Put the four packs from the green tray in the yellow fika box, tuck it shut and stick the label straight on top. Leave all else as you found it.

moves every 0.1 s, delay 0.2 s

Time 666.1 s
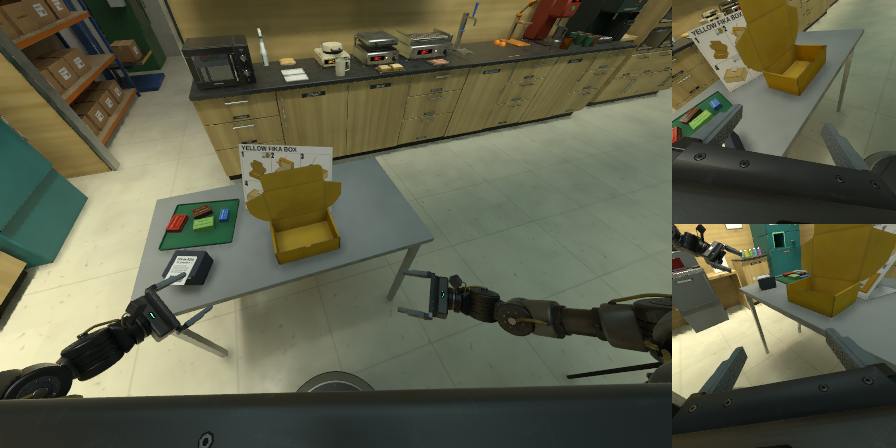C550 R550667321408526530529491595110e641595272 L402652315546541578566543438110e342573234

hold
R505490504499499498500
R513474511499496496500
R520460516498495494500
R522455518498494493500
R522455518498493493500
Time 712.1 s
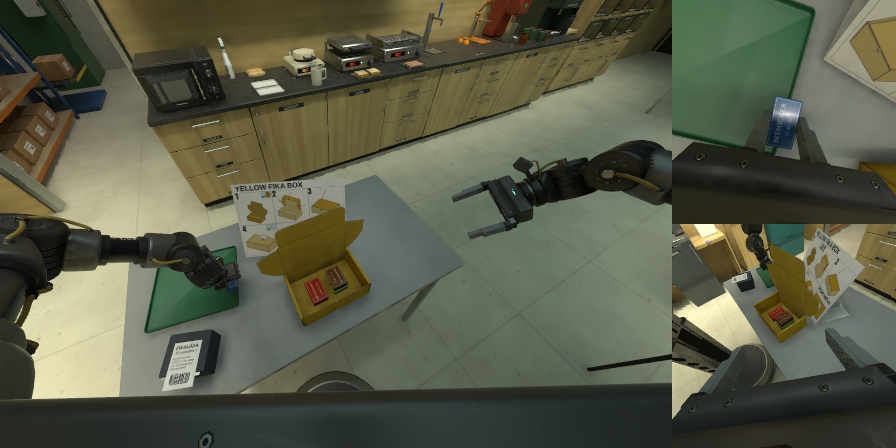C550 R580607345417556501499496600110e649551279 L407685337487594532593500537035e371576300

L541488468500495500500
L548483482499498499500
L555481494e561499538
L556482500e571488541
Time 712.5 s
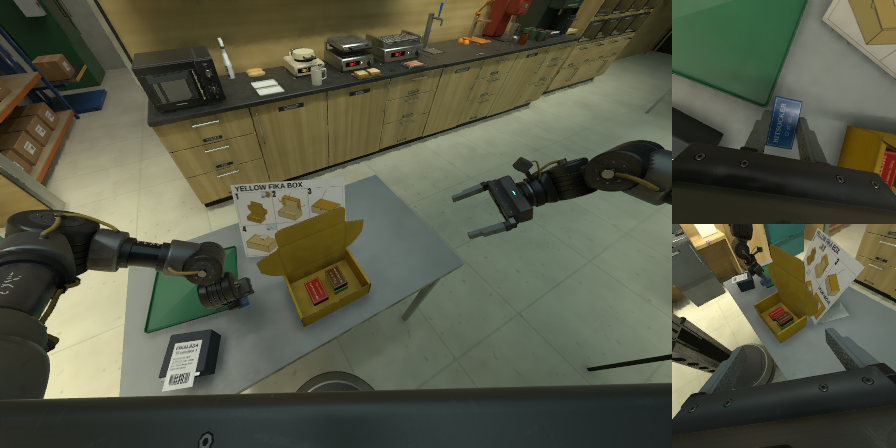C550 R580607345417556501499496600110e649551280 L423680321485594531589499546035e380580306

L557485505e578480539
L557487508499500500500e576476530
L557491511e572478521
L556495514e565483513
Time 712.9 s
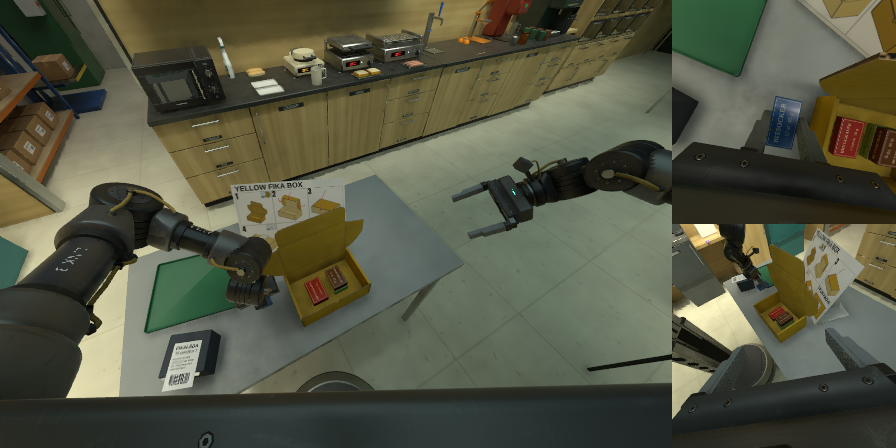C551 R580608345417556501499496600110e649551279 L445673320486594530589498546035e406576320

L555500518e557494505
L553503520500500500500e549501500
L546508519
L535510516500500501500
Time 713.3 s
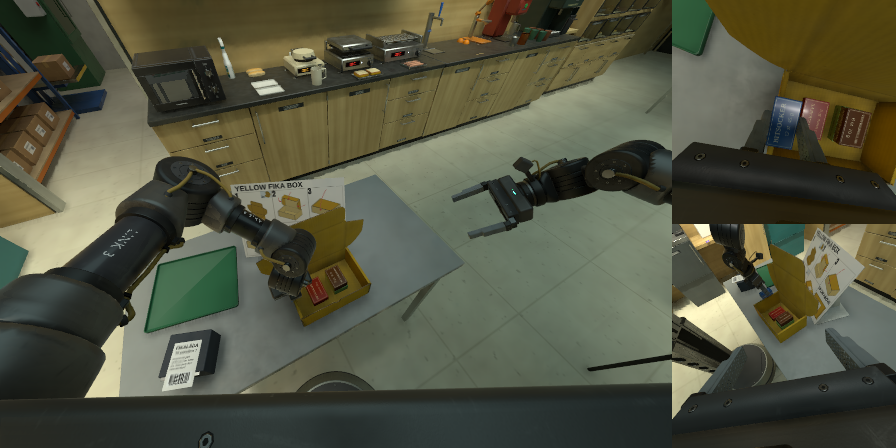C550 R580607345417556502499496600110e649551279 L467671326486595529589499546035e432570327

L519507509
hold
L500500500
hold
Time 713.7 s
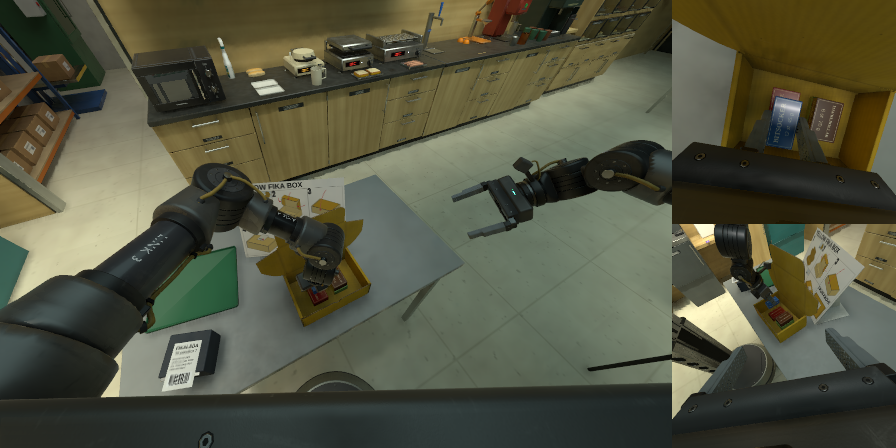C551 R580608345417556501499496600110e649551279 L482674332484595529589501546035e446573325

hold
L498517503
L498532505
L497535504
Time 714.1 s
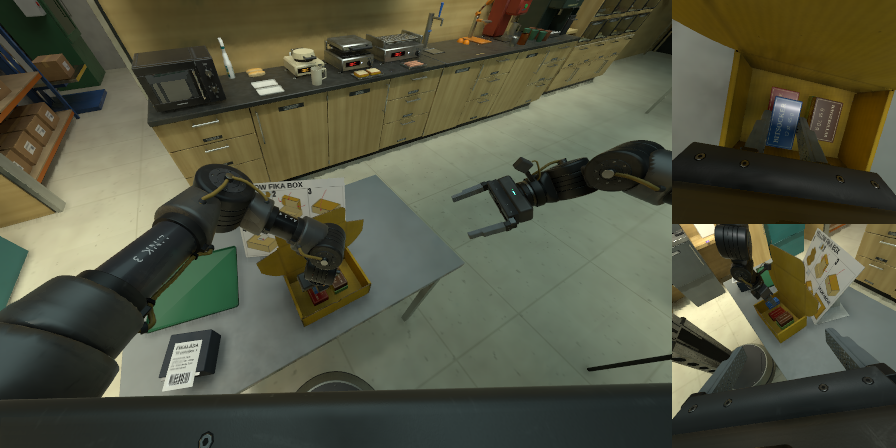C550 R580607345417556502499496600110e649551279 L482674332485595529589500546035e446573325

L499525503500500499500
L499519501
L500515499500500499511
L500509499
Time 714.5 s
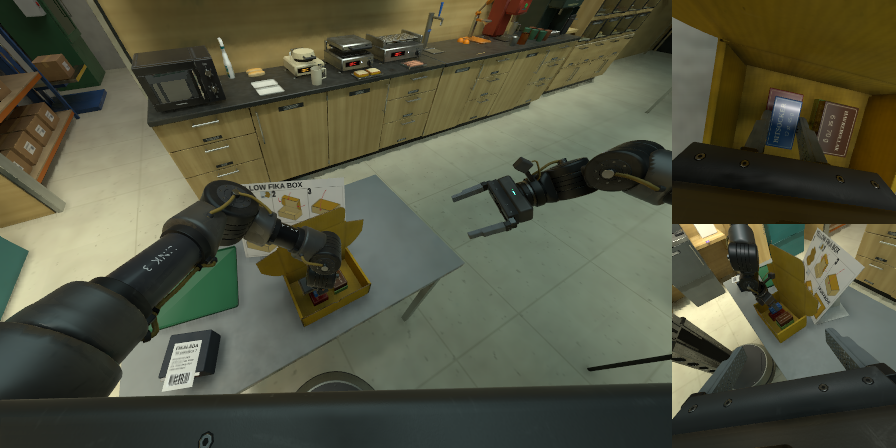C551 R580608345417556501499496600110e649551279 L482686333485595529589500546035e446581323

hold
hold
hold
hold
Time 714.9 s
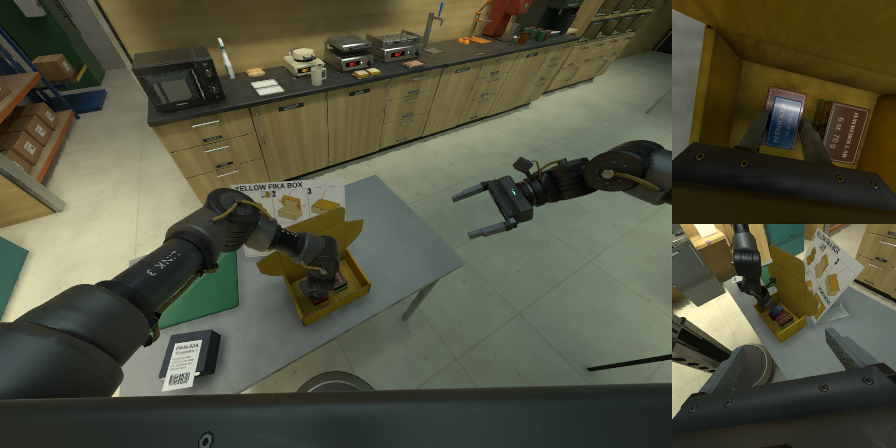C550 R580608345417556502499496600110e649551279 L481690333485595529589500546046e446584322

L500486500
L500473499500500501500
L502463498
L503462494500499501497
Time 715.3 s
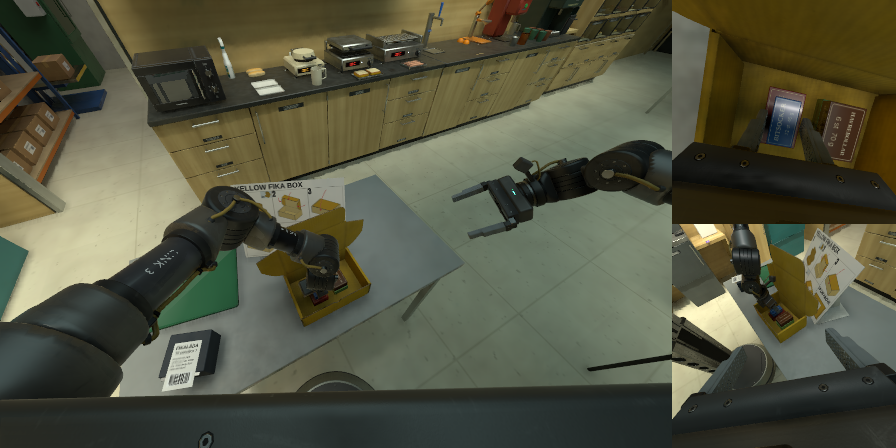C551 R580608345417556501499496600110e649551279 L482687333486595529589499546046e445583322

L502467493
L501476491500500500491e505481504
L501480489e509477504
L501479486e512473504
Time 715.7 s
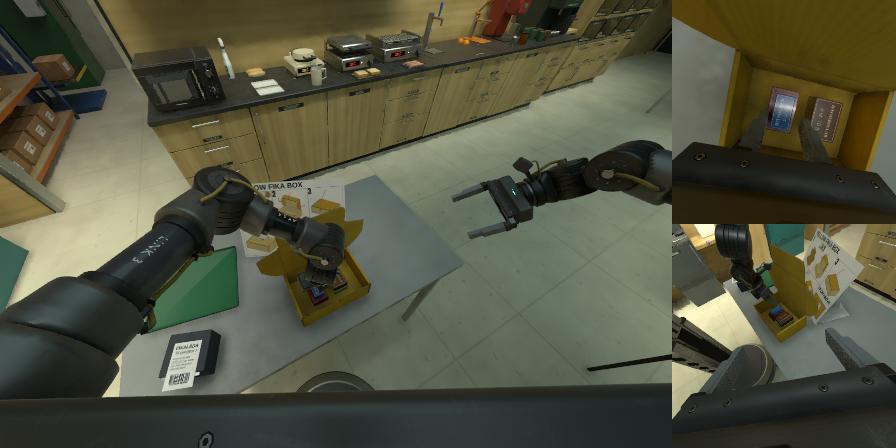C550 R580608345417556501499496600110e649551279 L482673331485594529588500547037e445574325

L500478486e510475503
L500480486e511475502
L500487492
L499495496
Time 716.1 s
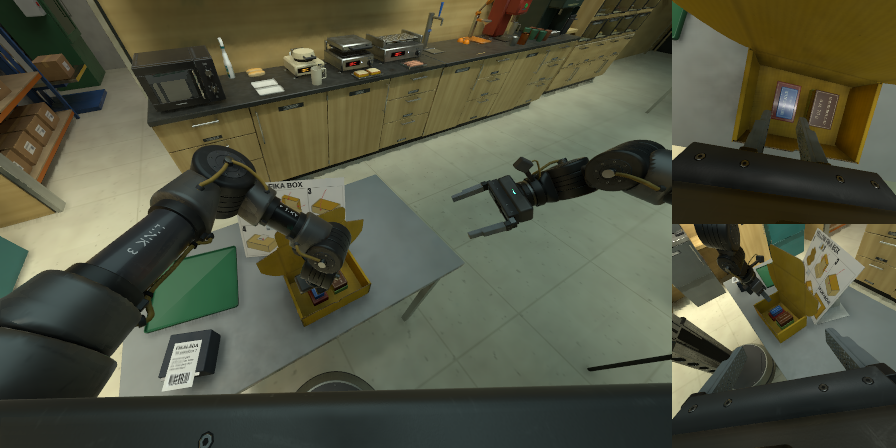C551 R580607345417556501499496600110e649551279 L483665326485595529589500546036e449564326

hold
hold
hold
B498500505
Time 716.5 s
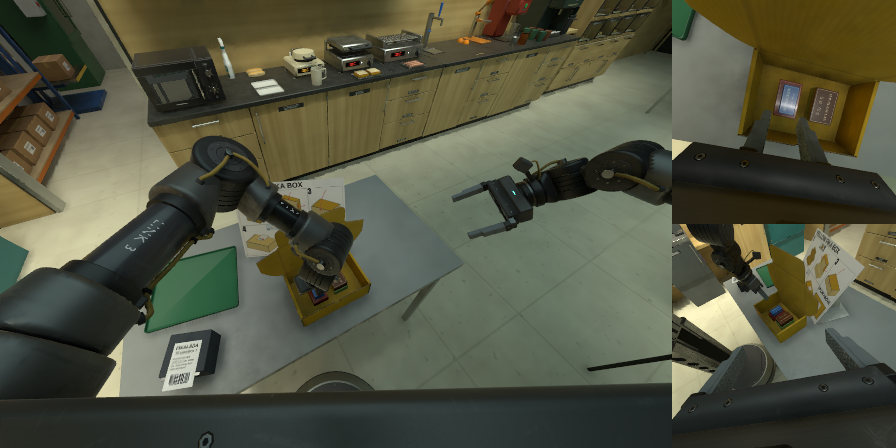C551 R580608345417556501499496600110e649551279 L482662324485595529588500547036e451560327

B492500519
B485500537
R497498499 B481499547
L497499498 B483499544
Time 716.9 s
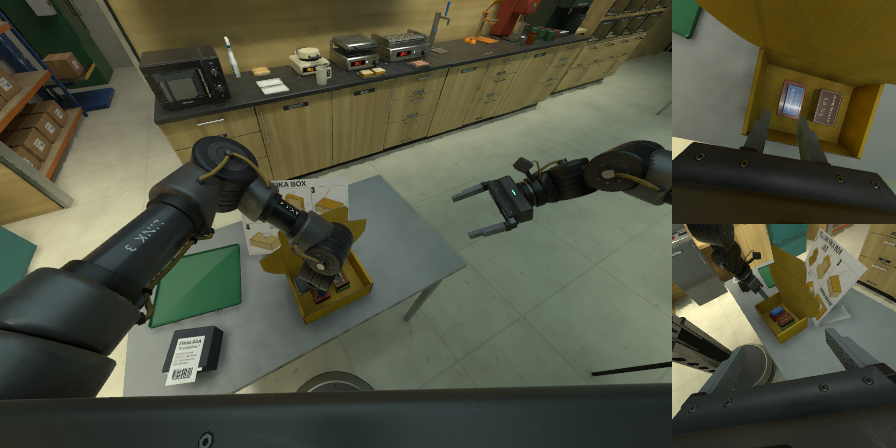C551 R579608344417556501499496600110e649551277 L482663324484595529588500547036e451560327

B489500528
B496500514
R505503502 B500500518
R504503502 B502500535
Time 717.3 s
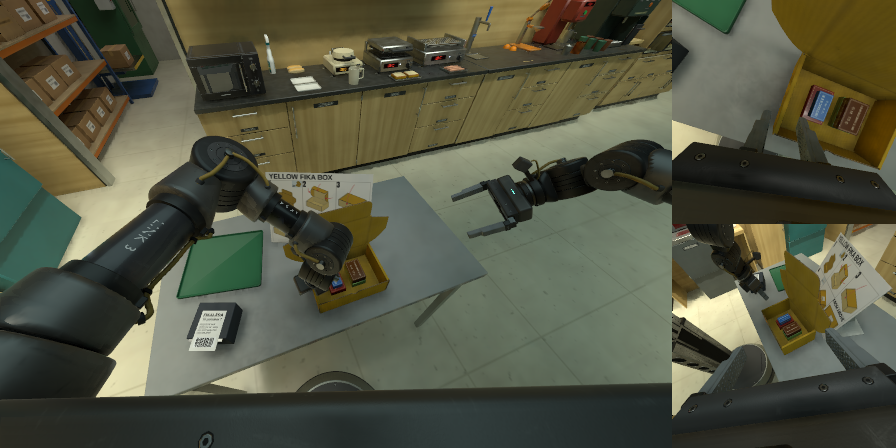C550 R580607345417556502499496600110e651551281 L483662325485595529589499546036e453561328

B502500552
R493498501 B502500559
B502500560
L497500499 B502500551
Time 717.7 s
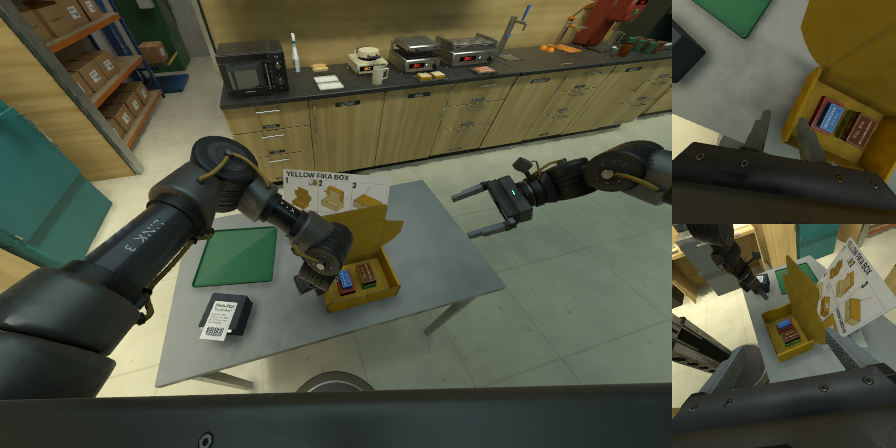C551 R579608345417555501499496600110e649551276 L482662324484594529588501547036e451560327

B501500535
L504499499 B500500515
R505500498 L504499499
L502499499
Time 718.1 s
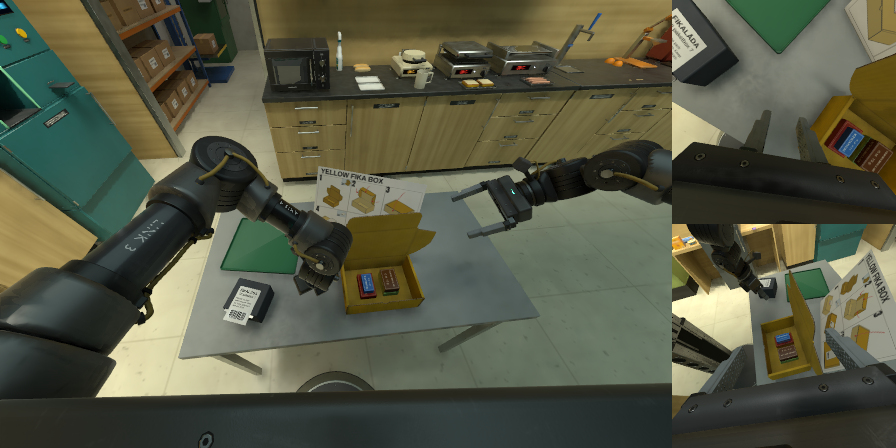C551 R580607345417556501499496600110e650551278 L483663324485595529589500546036e452560326

hold
R498500500
hold
hold
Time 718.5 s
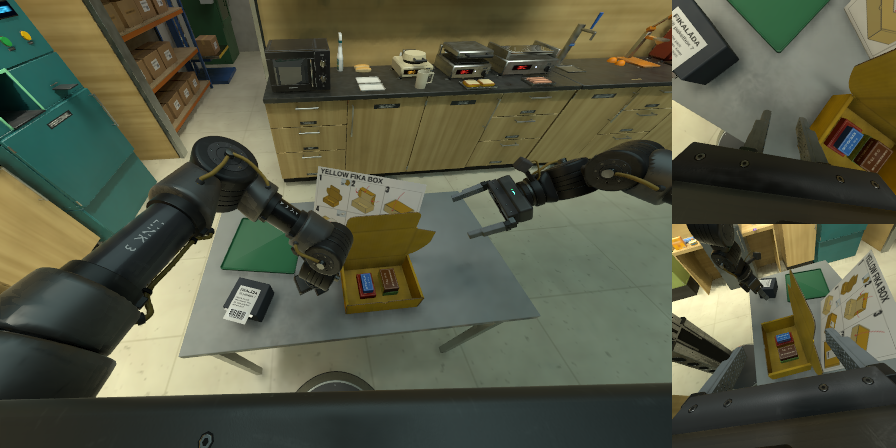C550 R579607345417556502499496600110e649551280 L482662325485595529589500547036e450560327

hold
hold
hold
hold
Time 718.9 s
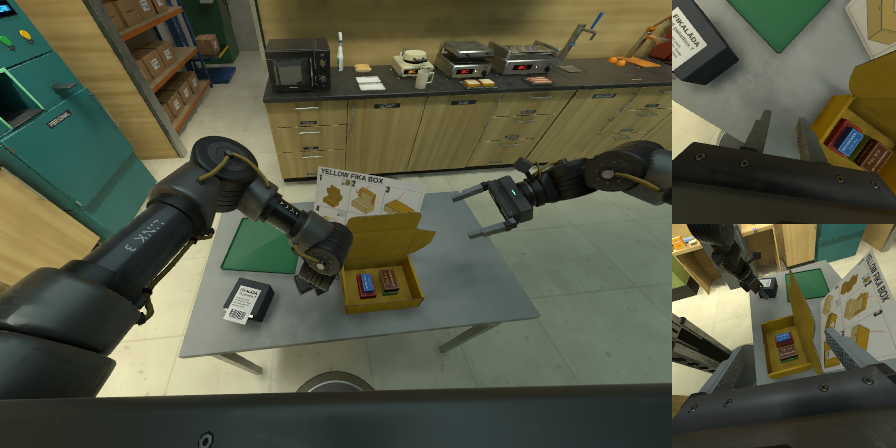C551 R580608345417556501499496600110e649551279 L482663325485595529589500547036e450560327

R501516508501500499500 L500494509501508500500
R504532516501500498476 L501488517502515499500
R506543522501499497500 L500485522502520499500
R506543525501499497460 L499487522502520499500
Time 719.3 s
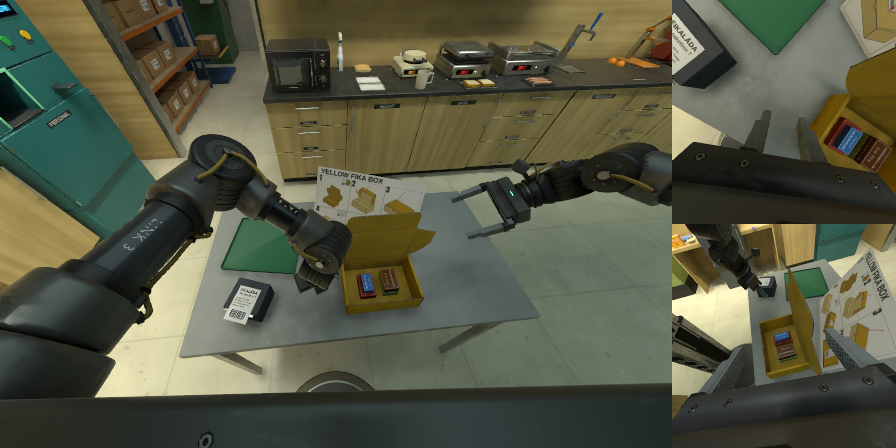C550 R580611347418557502499495600110e649551281 L483661327487594531591500540036e450560327

R505542526500499497469 L499489521502520499500
R506542524500499497460 L500489519502520499500
R506543522499498496474 L500489518502520499500
R506545518498497496500 L500489517502520499500
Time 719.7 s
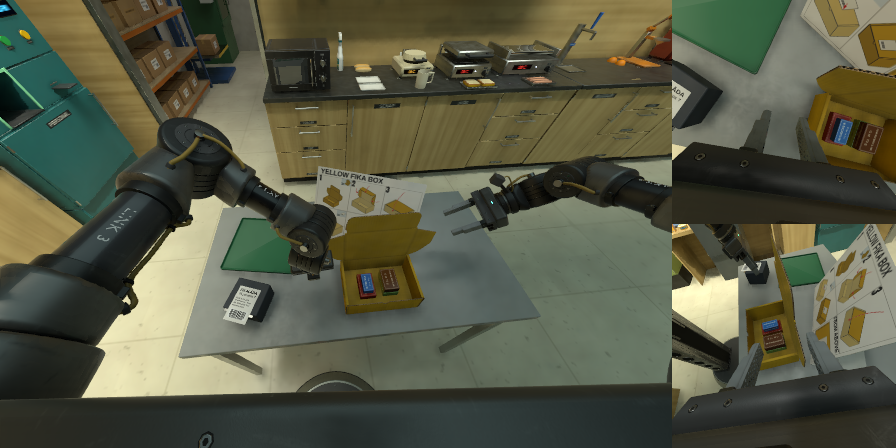C551 R583628356419559500497495600054e641557292 L483656335497593535599498514036e441554328

R500539513497496496500 L500491516502519499500e477489501
R495532506497496496500 L500492516502520500500
R494518502498497497500 L501492515502520500500
L502493512501520499500
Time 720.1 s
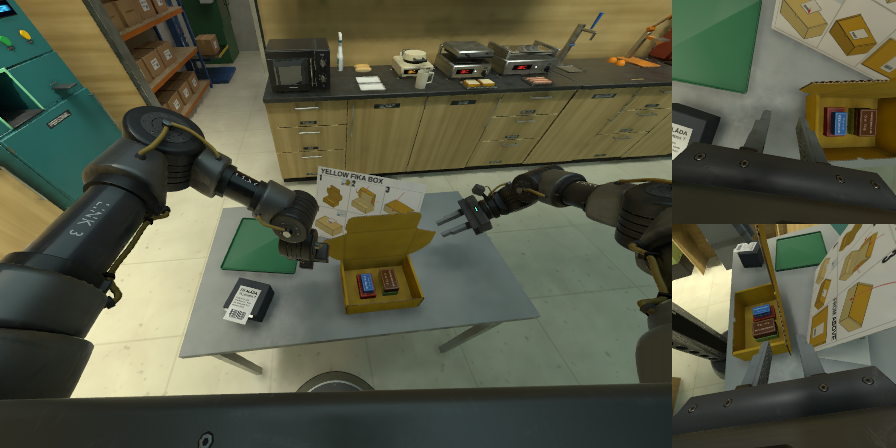C551 R584645363422563495492499600035e628564305 L483652342508593537599497486036e432550328

L503493510501520499500
L503493510502521499500
R500500500 L503494510502521499500
L503495510501520499500
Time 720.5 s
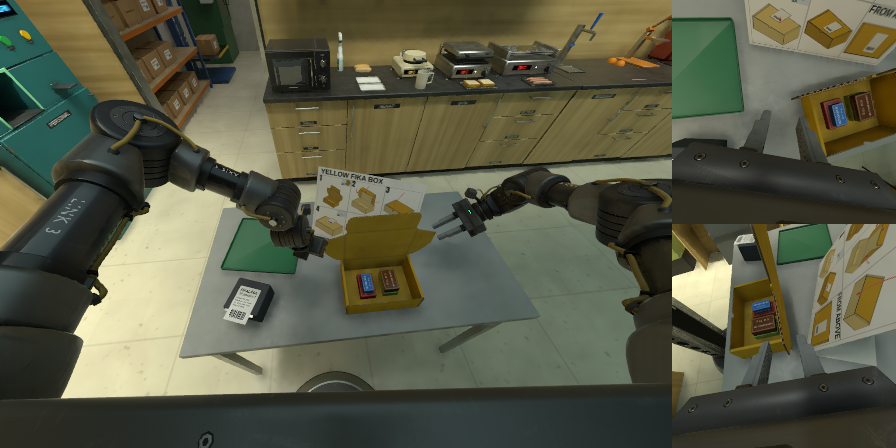C550 R583648363424564492490500600035e624567309 L484650347518592535591497460036e423547328

L503496508501520499500
L504496507501520499500e483506497
L504496506501520499500e484508497
L504496505501520499500e490503498
